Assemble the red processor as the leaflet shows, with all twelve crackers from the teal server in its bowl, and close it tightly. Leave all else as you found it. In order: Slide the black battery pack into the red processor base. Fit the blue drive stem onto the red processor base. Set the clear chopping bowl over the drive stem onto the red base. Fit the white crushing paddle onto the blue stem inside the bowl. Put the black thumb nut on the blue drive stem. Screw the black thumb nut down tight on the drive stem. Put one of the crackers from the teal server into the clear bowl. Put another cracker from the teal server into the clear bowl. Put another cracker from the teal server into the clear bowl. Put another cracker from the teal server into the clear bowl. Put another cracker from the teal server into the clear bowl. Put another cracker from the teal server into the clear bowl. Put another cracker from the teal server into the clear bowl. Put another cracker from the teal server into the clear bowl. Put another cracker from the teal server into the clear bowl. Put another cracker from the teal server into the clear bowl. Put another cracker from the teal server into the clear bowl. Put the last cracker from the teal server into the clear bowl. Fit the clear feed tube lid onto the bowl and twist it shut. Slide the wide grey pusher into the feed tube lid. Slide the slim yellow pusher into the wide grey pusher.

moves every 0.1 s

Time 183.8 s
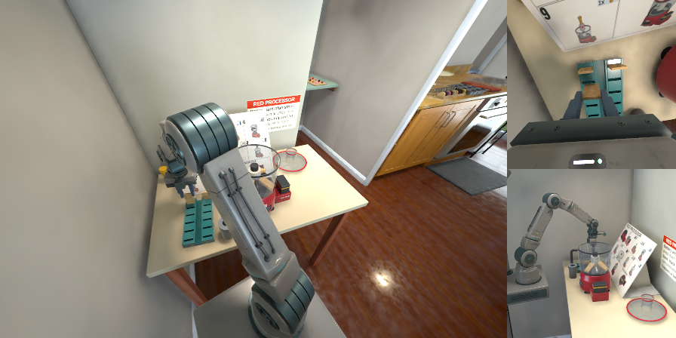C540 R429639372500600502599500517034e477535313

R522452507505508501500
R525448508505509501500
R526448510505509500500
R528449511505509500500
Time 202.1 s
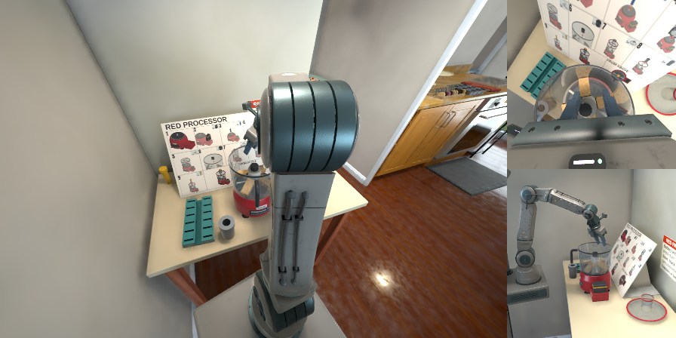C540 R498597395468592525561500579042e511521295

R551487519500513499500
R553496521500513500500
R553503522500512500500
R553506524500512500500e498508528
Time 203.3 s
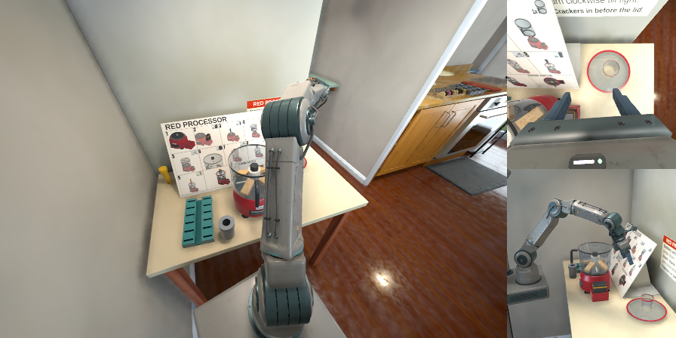C540 R549602436485593535592501538079e516540336

R516517551500512499500
R514525548500513499500
R512535541501513500500
R511542534501512500500
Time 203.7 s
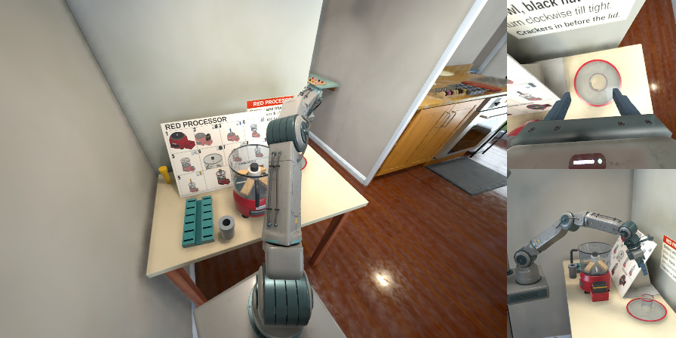C541 R555613454492593536598500521079e521557352

R508548526501512500500
R506552519500512500500
R504552512500512500500
R503548507500511500500e490519511
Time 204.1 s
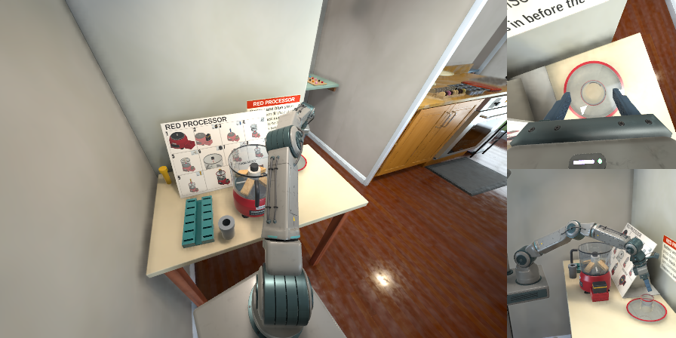C541 R558634462498593537600500505079e522569360

R501536503500508500500
R500524501500505500500
R501511499500503500500
hold
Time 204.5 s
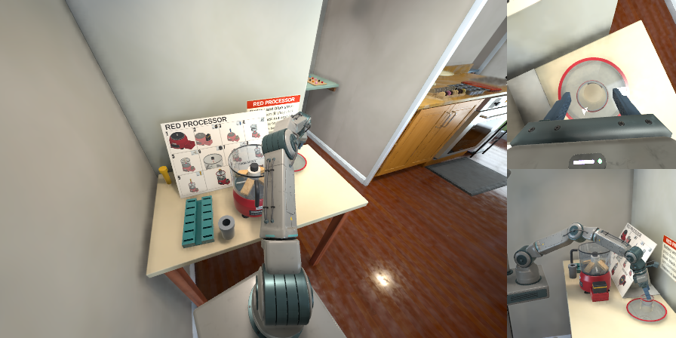C540 R558643462500593536600500498079e519573363

hold
R500500500
hold
R500500500
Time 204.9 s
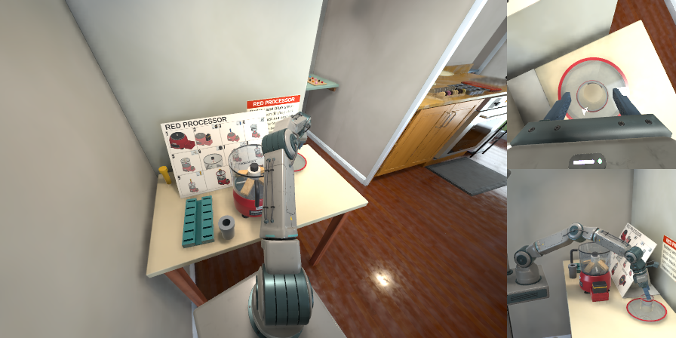C540 R558643462501593537600500498079e519573363

hold
hold
R501510500
R501521500501500499500
R501527500
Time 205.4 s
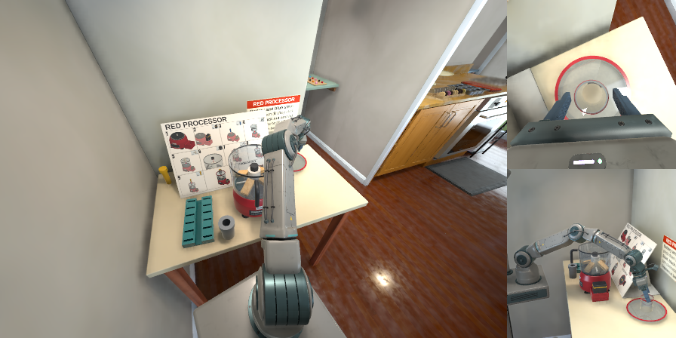C540 R559649462501593537600499498079e519574363

R500524500
R500518499
R500513499
R500506500
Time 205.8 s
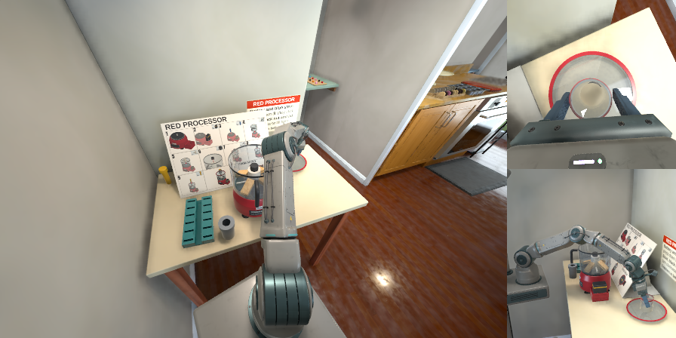C540 R559655462501593537600499498079e519576364

R500503500
hold
R500501500500500500460
R500500500500500500460
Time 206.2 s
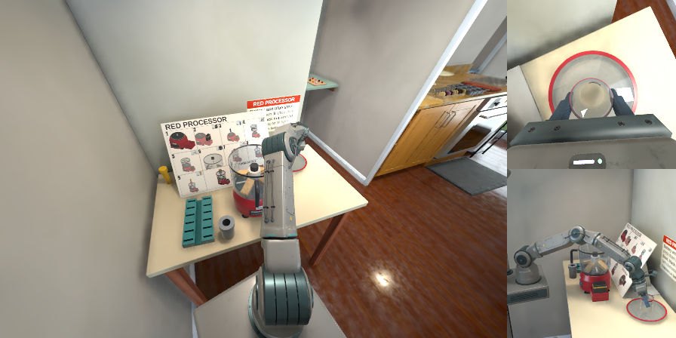C540 R559656462501593537600499498066e519577365

R500500500500500500460
R500500500500500500490
R500500500500500500490
R500500500500500500490
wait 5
R500485500
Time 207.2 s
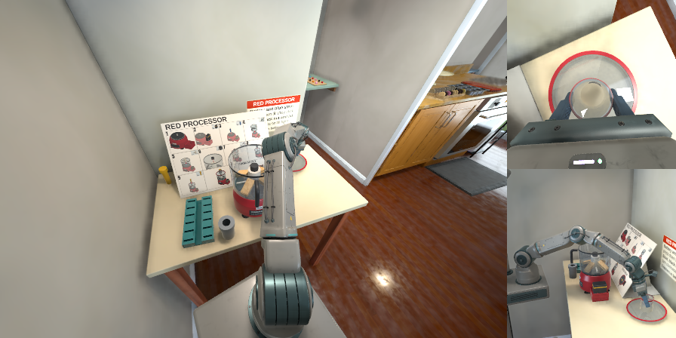C540 R559656462501593537600499498066e519577364

R500468500
R500449499
R500441497
R500437496e499481490
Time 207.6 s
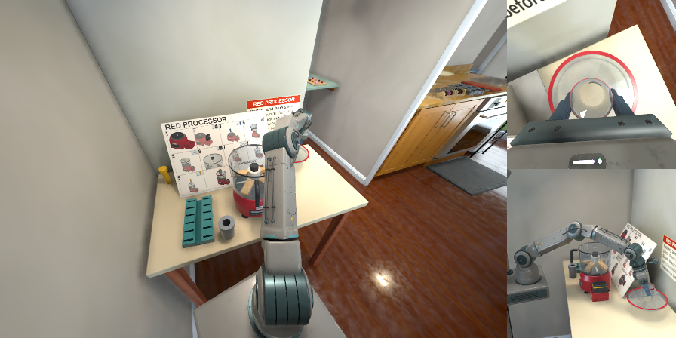C541 R559635461501593537600500498066e519570361

R499438494
R498440492
R498440490
R498441486
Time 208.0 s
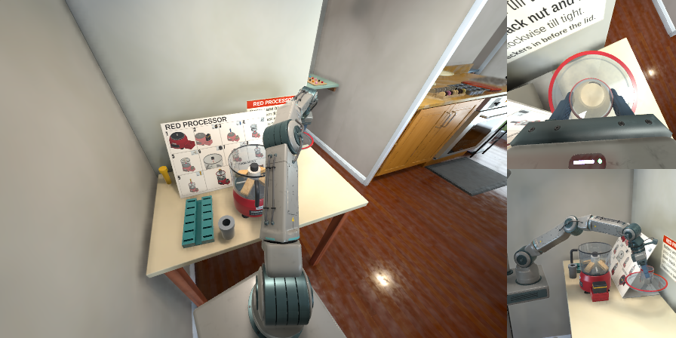C540 R558611458501593537600500498066e520563357

R497442481
R496445475
R495450468
R493460458
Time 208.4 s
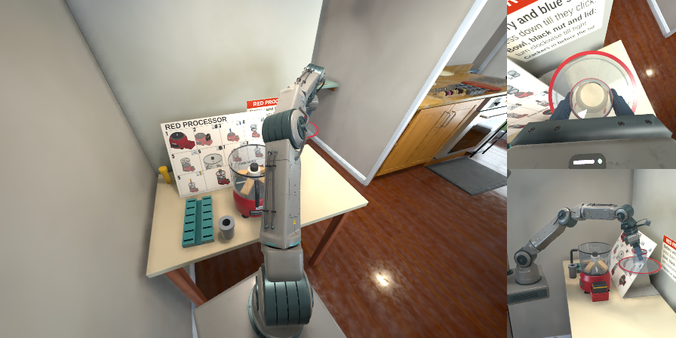C541 R556590447501593537600500498066e518551348

R492471450e477458456
R489484444
R486494442
R480499443
